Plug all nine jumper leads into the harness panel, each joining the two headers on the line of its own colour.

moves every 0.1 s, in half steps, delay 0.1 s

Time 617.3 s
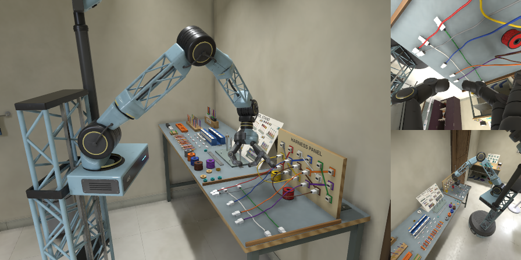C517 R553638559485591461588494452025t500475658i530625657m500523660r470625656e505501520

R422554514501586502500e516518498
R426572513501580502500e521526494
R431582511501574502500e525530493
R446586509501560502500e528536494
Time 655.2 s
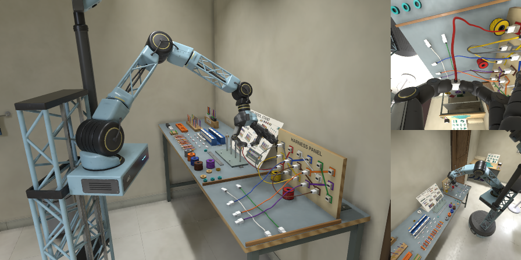C517 R569620580513591460597496523012t500481656i530626655m500516659r470626655e461500591

R557498494501418497500
R555496494501418497500
R552498496501418497500
R543502495501426497500
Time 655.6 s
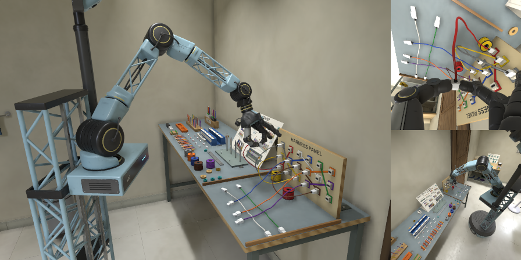C517 R581620579534590474567496574012t500481656i530626655m500516659r470626655e465491579

R537502495501434497500
R533504496502440499500
R528504496504444499500e534480425
R526506497504448499500e533486434
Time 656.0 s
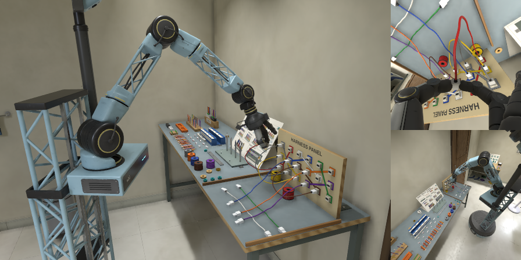C517 R589620579543590492527496596012t500481656i530626655m500516659r470626655e471486564

R525506499501450497500e535490434
R527508498501452497500e541494432
R526510497502456499500e544500428
R527510498502458499500e547506425
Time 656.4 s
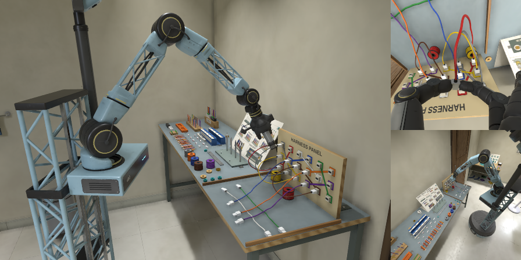C517 R594621580544589507492496600012t500481656i530626655m500516659r470626655e479485551

R537516503504460499500e556518428
R555528510504466499500
R555536511503476501500
R543532512
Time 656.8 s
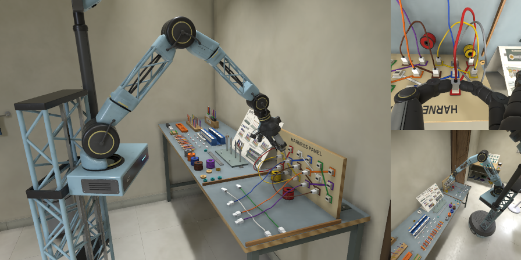C517 R604627582541589518467495594012t500481656i530626655m500516659r470626655e492491540

R524518508
R510506505
R504504500
hold
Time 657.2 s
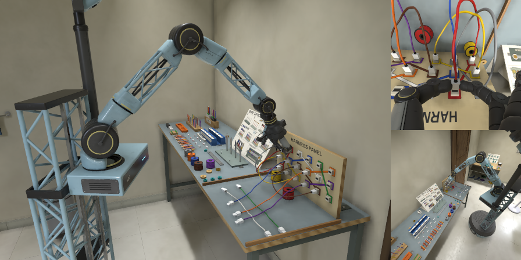C517 R608629583541589519467495594012t500481656i530626655m500516659r470626655e496494539

hold
hold
hold
R504498500
R508496504
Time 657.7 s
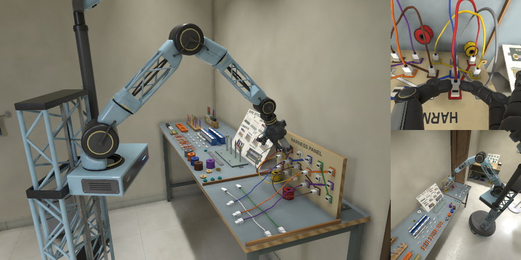C517 R608629583541589520467495594012t500481656i530626655m500516659r470626655e496495539

R510498505
R510500503
R510502503
R509504501
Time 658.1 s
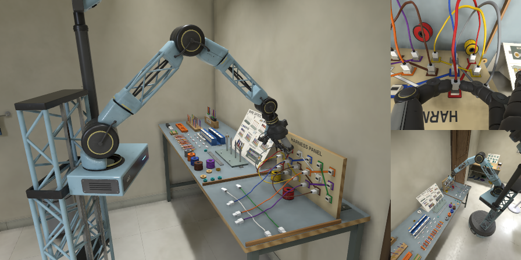C517 R610629584541589520467495594012t500481656i530626655m500516659r470626655e497496540

R507504502500498500500
R509502501
R511500502500496500500
R514500503500496500500
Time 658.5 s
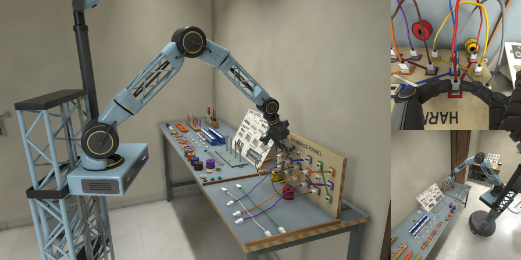C517 R612630584540589520465495594012t500481656i530626655m500516659r470626655e498497539

R514500503500496500500
R514500503
R511500502
R509500501
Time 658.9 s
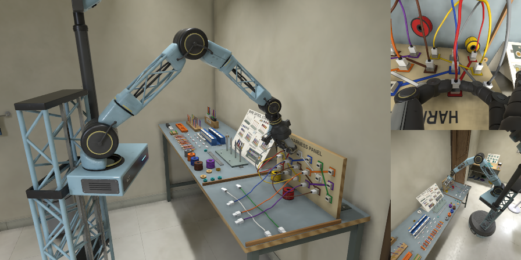C517 R614630585540589521464495593012t500481656i530626655m500516659r470626655e500499539

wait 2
R507500502t500505498m500491496
R505500502t500500501m500499500
R503500501t500499500m500500501
R500502500t500499500m500499500
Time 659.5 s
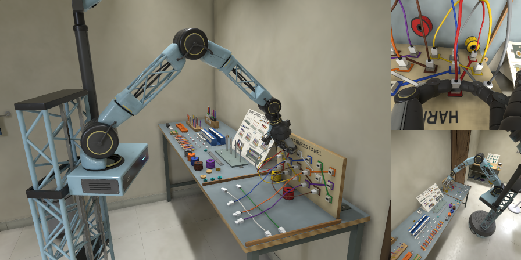C517 R614630585540589521464495593014t500480656i530626655m500518660r470626655e500498539

R489504498t500499499m500500499
R478504493500502500500t500499499
R472502493500504500500t500498500m500501499
R474502493500504500500t500498500
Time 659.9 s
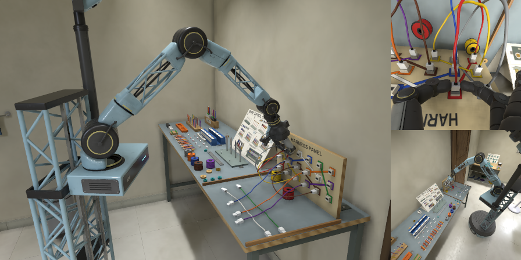C517 R610630584540589520465495594016t500479656i530626655m500518659r470626655e498496539

R483502495m500502500
Rt500499501i500499501r500499501
Rm500502501
Rt500499502
Ri500499501
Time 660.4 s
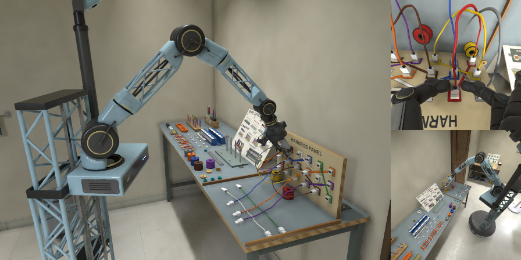C517 R608631583540589520466495594020t500477657i530626656m500520659r470625656e497495539

hold
R498500501t500504500m500497500
Rt500506500m500495500
hold
Rt500504500m500495500
Rt500503500m500495500
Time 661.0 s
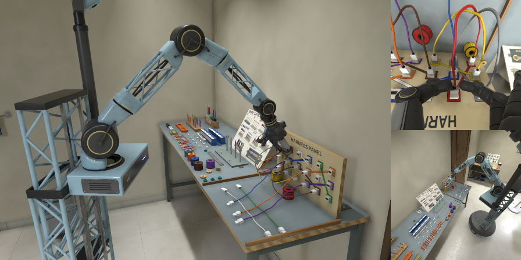C517 R608631583540589520466495594012t500481658i530625657m500516660r470625656e497495539

Rt500503500m500495500
R503498501t500504500m500495500
R504498500t500504500m500495500
R509500501t500504500m500495500
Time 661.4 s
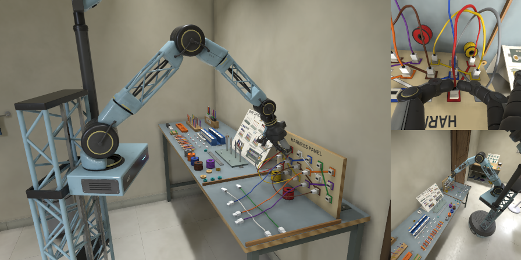C517 R608631584540589520466495594003t500485658i530625657m500511660r470625656e497496539

R514500503t500499500m500495500
R517498506t500509494i500497503m500485491r500497503
R522498509t500519487i500493506m500472478r500495504
R525498510t500526481i500493506m500464467r500493506
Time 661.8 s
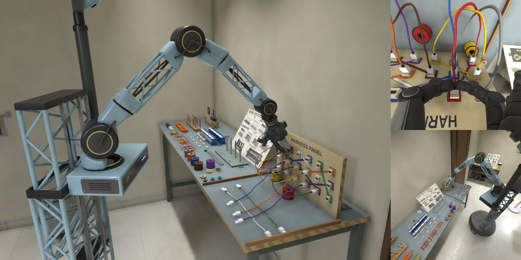C517 R609631584540589520466495594000t500485658i530624658m500508659r470624658e498497540

R524496508500500500500i500492506m500464469r500492506
R525494510t500523484i500492506m500465471r500492506
R528494511i500492506r500492506
R529492510i500492505r500492505
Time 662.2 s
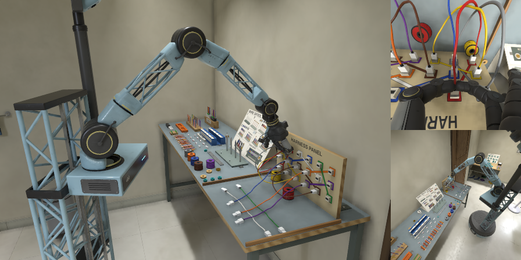C517 R610631584540590519467494594000t500487656i530614666m500508658r470614665e498498540

Ri500492505r500492505
Ri500492505r500492505
Ri500492505r500492505
Ri500493504r500492504
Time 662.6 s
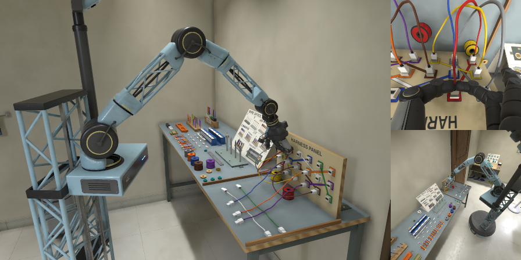C517 R610631584540590519467494594000t500487656i530604672m500508658r470605671e498497540

R522494509t500520487i500498501m500468476r500497501
R512498504t500508494i500510493m500485489r500510494
R504498500t500493501i500520487m500506500r500517490
R499496498t500488502i500516489m500515502r500521486
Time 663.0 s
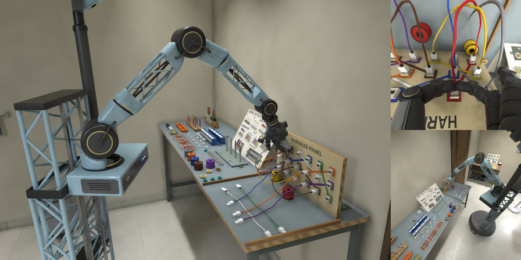C517 R610631584541589520467494594000t500487656i530602673m500508658r470602672e498497540

R494486496t500487503i500515488m500517503r500516488
R487472494t500489503
R482458479500508500500t500495501m500504501r500504497
R476450451500522500500t500499500
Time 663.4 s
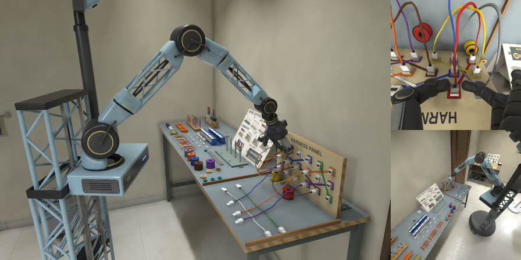C517 R608627583541589520466495594027t500474659i530623658m500524660r470624657e494493539

R468460420499536503500t500502499m500498500
R467478395499550503500e445466535
R468496380499558503500m500499500e452478548
R469500377498560501500e459486551
